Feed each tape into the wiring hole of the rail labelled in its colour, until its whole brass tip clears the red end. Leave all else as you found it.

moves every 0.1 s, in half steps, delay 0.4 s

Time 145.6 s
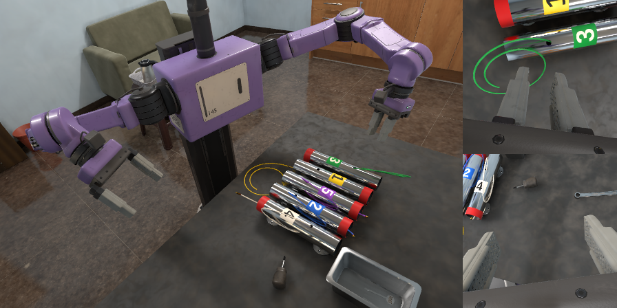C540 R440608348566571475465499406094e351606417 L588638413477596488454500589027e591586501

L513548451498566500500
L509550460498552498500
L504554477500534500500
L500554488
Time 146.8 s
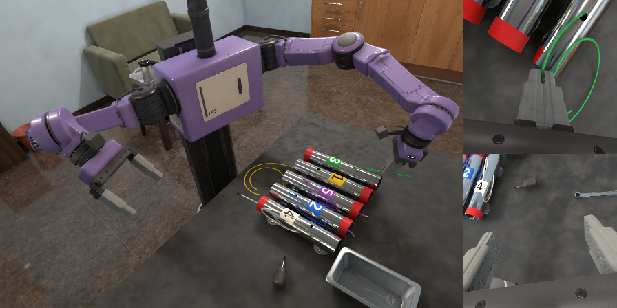C540 R440608348566571475465500406094e351606417 L593659395474596509533500594003e581594469

L509504525499468492500
L509506537498452488500
L511508549497438482500
L506510556498430480500
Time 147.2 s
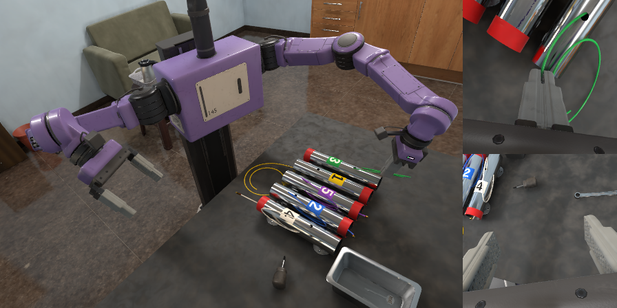C540 R440608348566571475465500406094e351606417 L593660395475596509531499595002e581594469

L498510557500430476500
L486512555503436471500
L473514550506446466500
L461516544510460464500
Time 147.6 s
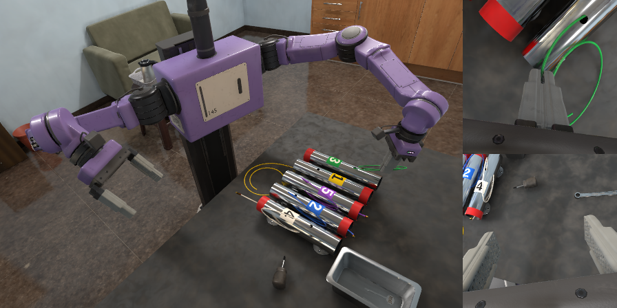C540 R440608348566571475465500406094e351606417 L594660399479598504511499599002e586593478

L455518533510474464500
L453518523510488466500
L458516514509498472500
L467514508509502480500
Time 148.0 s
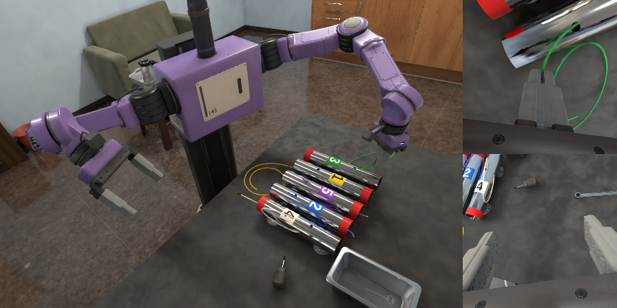C540 R440608348566571475465500406094e351606417 L593662408493600499476500597002e590590491

L479512506
L490508502505502495532
L498508502
hold
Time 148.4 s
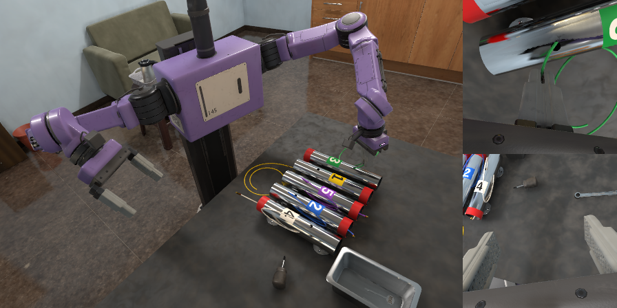C540 R440608348566571475465500406094e351606417 L586664413513599504466501594002e589586491

hold
L500498500
L498490498
L493480497
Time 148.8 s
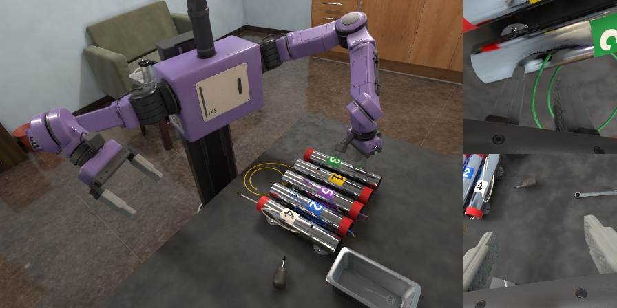C540 R440608348566571475465500406094e351606417 L584666413516598506467500595034e589586489

L491460498498498502500
L487442498497494505500
L491428506492484512500
L496424513490470520500
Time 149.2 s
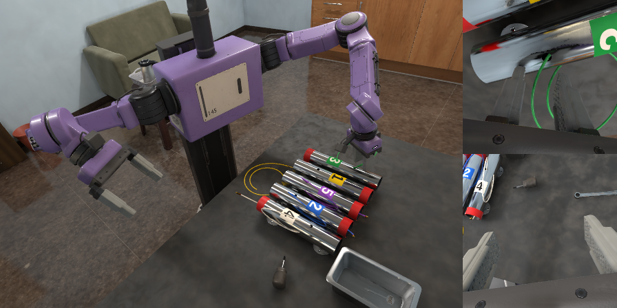C540 R440608348566571475465500406094e351606417 L584665413516598506467500595034e588586488

L504432522483456532500
L509442529477444539500
L514456530471440542500
L513466528471440540528
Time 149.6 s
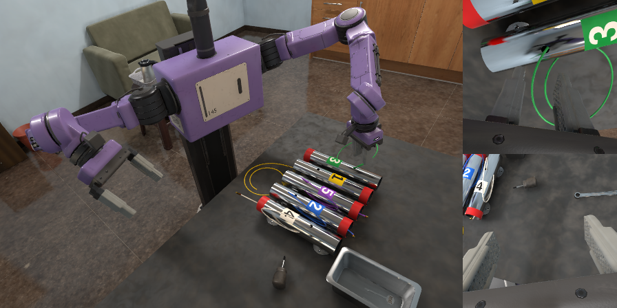C540 R439608348566570475465500406094e351606417 L582657413513599504463501593034e588583490

L512476522476450533500
L509484517480462524500
L506492509488478514500
hold
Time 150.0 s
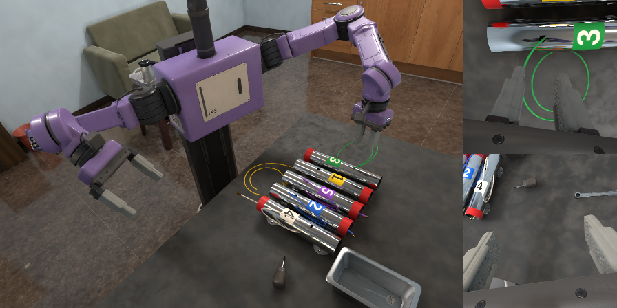C540 R440608348566570475465500406094e351606417 L584648417494600493439502579034e591584502

L502500502498496502500
hold
L500500500
hold
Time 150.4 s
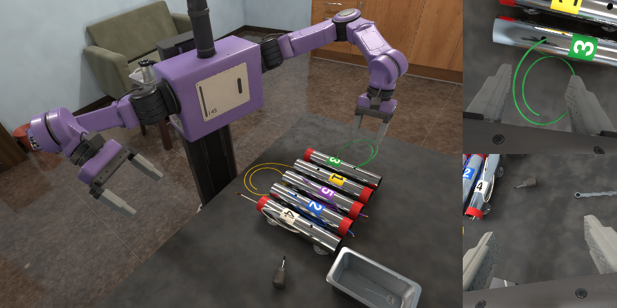C540 R440608348566570475465500406094e351606417 L585645419484597481424500565062e593589514

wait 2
L507504505496492503464
L514508512494484503500
L531518523487468508500
L543526533483454509500
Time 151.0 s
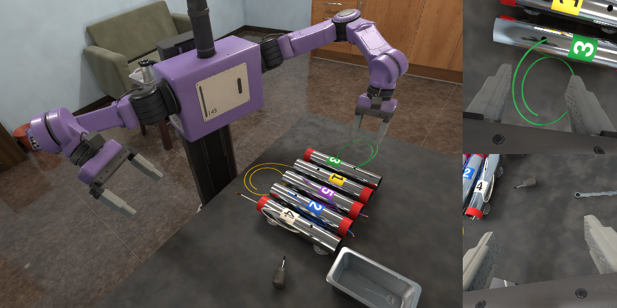C540 R440608348566571475465500406094e351606417 L585645420484597480423500564062e593590514

L554534541478440512500
L561540544476434511500
L556546536477440508500
L546550528481452508500
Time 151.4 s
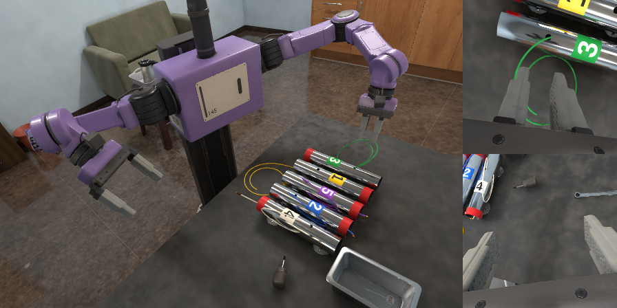C540 R440608348566571475465500406094e351606417 L587647421483595475418500557026e593591517

L529554513487468505500
L514554501
L505546495
L501534494500496500474
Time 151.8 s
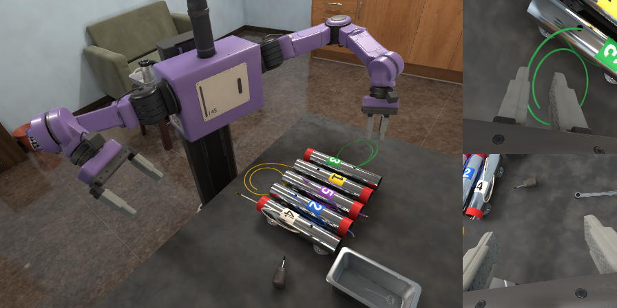C540 R440608348566570475465500406094e351606417 L596653427489591459404501527026e591599531

L501520496500498500500
L500510498
hold
hold
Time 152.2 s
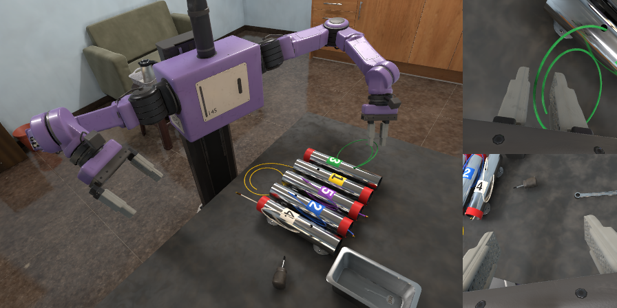C540 R440608348566571475465500406094e351606417 L599661428492589454401500517025e589602536

L492498499508502499500
L485498497516506497500
L470496489531512492500e517478440
L458496483545520490500e522466409
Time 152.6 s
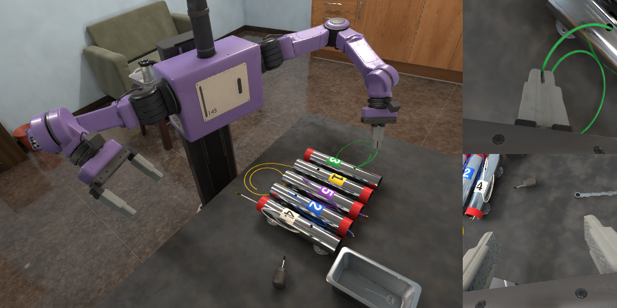C540 R440608348566571475465500406094e351606417 L599663428492589454401500516002e590602535

L451498475556530484500
L447500467561538480500
L450504462559548477500
L454508460554556476500
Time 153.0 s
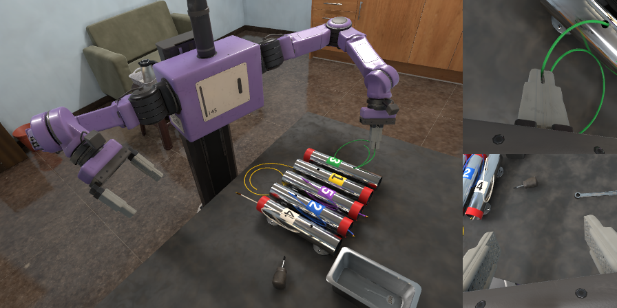C540 R440608349566571475465499406094e351606417 L597662427493592463402500519002e591601532

L461512463547562477500
L465516466537564479500
L473516473525556483500
L478514482516544489500
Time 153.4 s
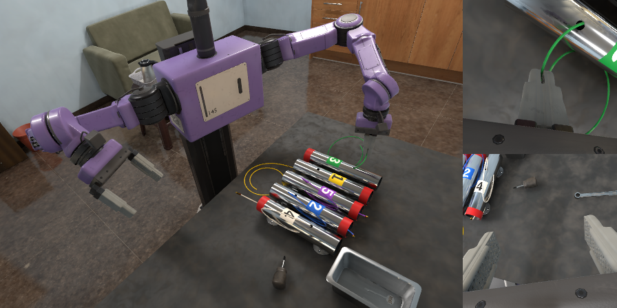C540 R440608348566571475465499406094e351606417 L590662423497599489406501535002e593593512

L488512490509528494500
L493510495506514497532
hold
hold
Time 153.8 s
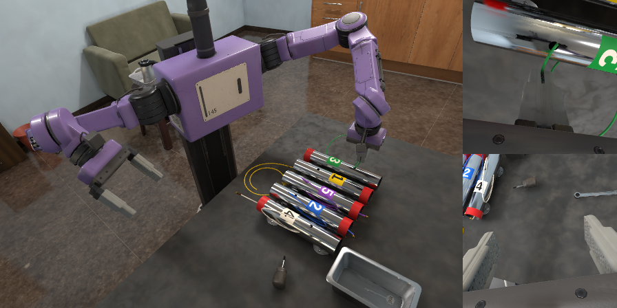C540 R439608348566571475465500406094e351606417 L584664417511599511425501566002e590587492

hold
L500498500
L498492498
L495484497
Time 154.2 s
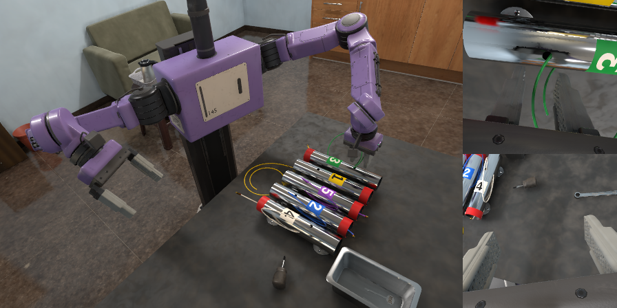C540 R440608348566571475465500406094e351606417 L583665416514598513431500572034e588586488

L493466495
L491448494496498503500
L492430499491490508500
L495422505483480515500
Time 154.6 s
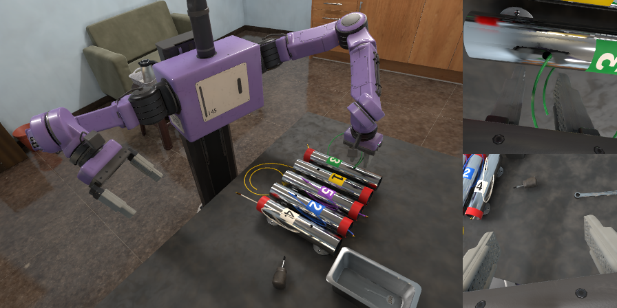C540 R440608348566570475465500406094e351606417 L583665416514598513431500572034e588586488

L499426514472468524500
L502434522463460529500
L505448528457456532500
L507460527457456530528
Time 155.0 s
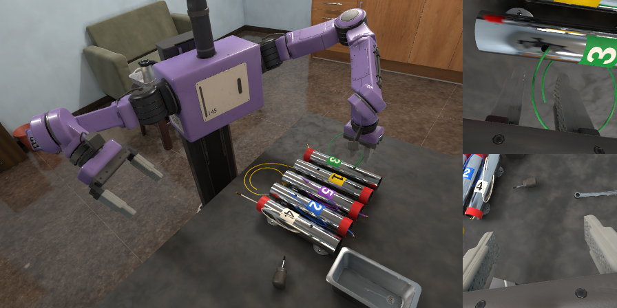C540 R440608348566571475465500406094e351606417 L581657415512599511429501571034e588583489

L506472521464462523500
L505482515473472517500
L503490508483482509500
hold
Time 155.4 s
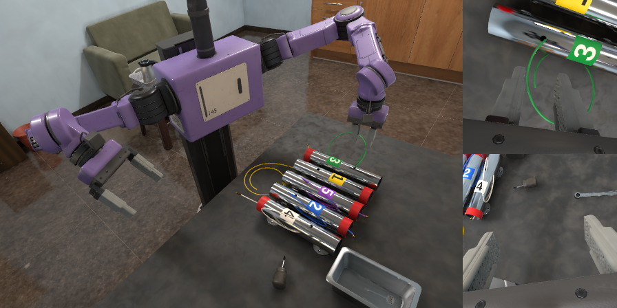C540 R440608348566570475465500406094e351606417 L582647418497600492416501555034e591585503

hold
hold
hold
hold
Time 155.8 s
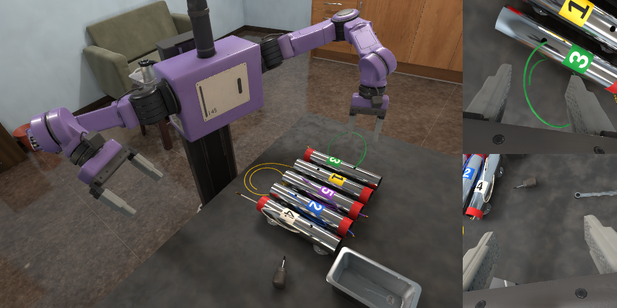C540 R440608348566570475465500406094e351606417 L582644421490597477409500541062e592590517

hold
L501502506498492500464
L502502512498482500500
L504504524494462503500
L507506535492446501500
L508508545488432502500
L509510551488424500500
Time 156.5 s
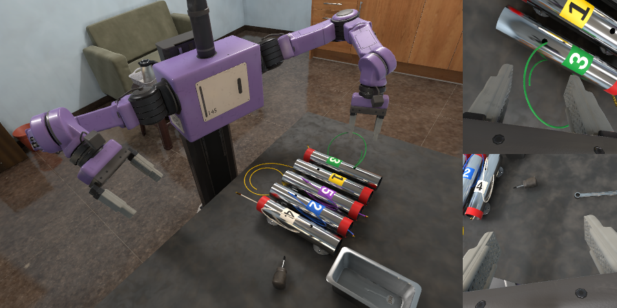C540 R440608348566571475465500406094e351606417 L582644421490597476408500540044e592591518

L510510555488418500500
L510512553488420500500
L510520545489428498500
L510530535491442498500
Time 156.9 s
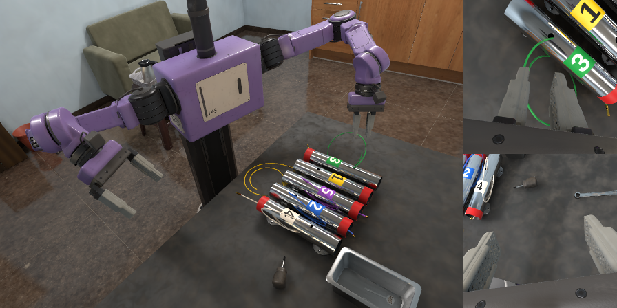C540 R440608348566571475465500406094e351606417 L583645425496595471401501517026e592593525

L508542521494460499500
L508548509
L506544499498490500500
L504536497500496500474
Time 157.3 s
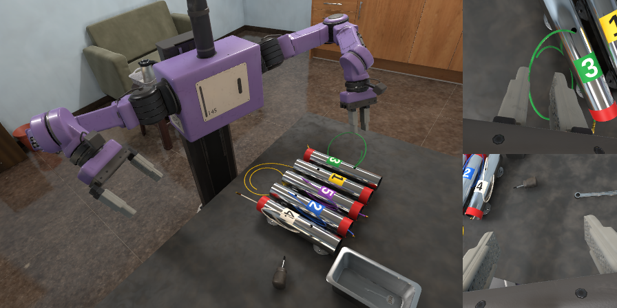C540 R440608348566571475465500406094e351606417 L585647433509593465403500475026e589599536

L502522498
hold
L500504500
hold
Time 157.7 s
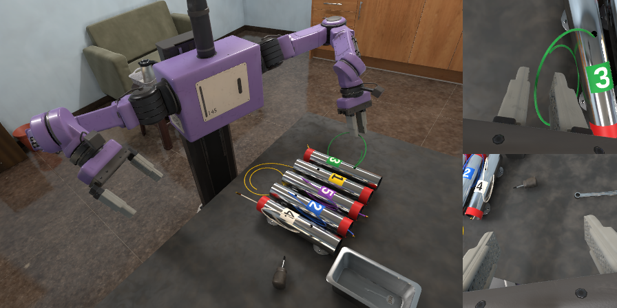C540 R440608348566571475465500406094e351606417 L586652436516592465409500459026e588601538

L501502494504506501500
L502502489513514504500
L506504479524530508500
L506506468534544510500
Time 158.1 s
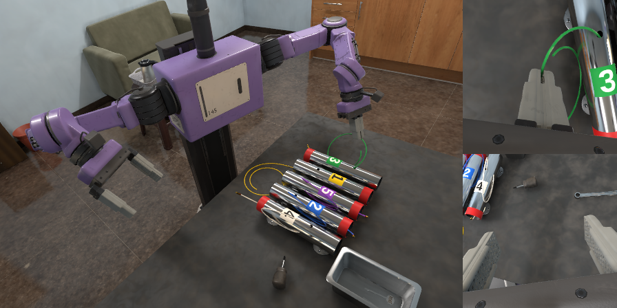C540 R440608348566571475465500406094e351606417 L586656435516592465409500458002e589601538

L507508460543556510500e523454392
L504508455547564510500e519456370
L501510453548568505500
L498510454547570501500
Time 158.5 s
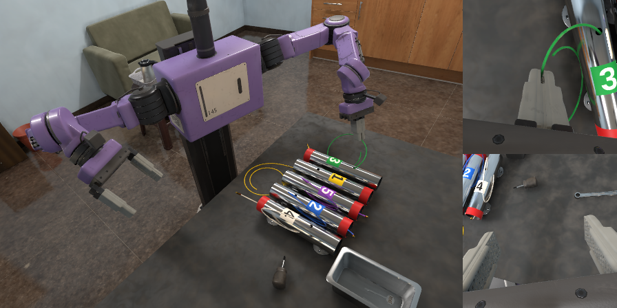C540 R440608349566570475465499406094e351606417 L587657434511595471406501466002e590600534

L494512456544568496500
L491512461539566493500
L492512469531554492500
L494510477521542494500
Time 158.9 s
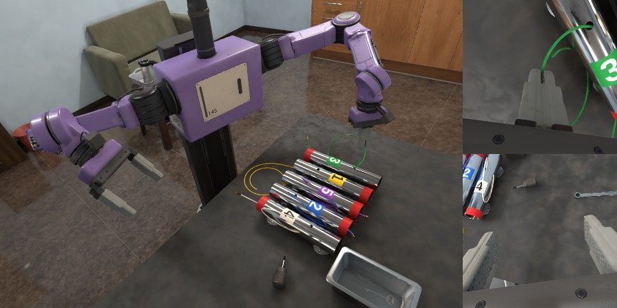C540 R440608348566571475465499406094e351606417 L588658427501600493400501499002e593593517

hold
L499504494506512499540
L500502498502504500540
L500502500500502500540
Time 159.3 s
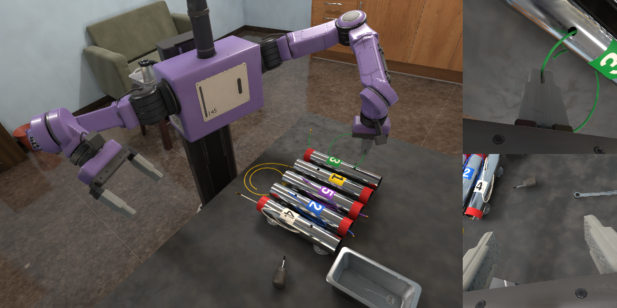C540 R440608348566571475465500406094e351606417 L587660421505599513405500532002e591587497

L500500500500502500511
L500498500
L500492498500500500500
L498482498
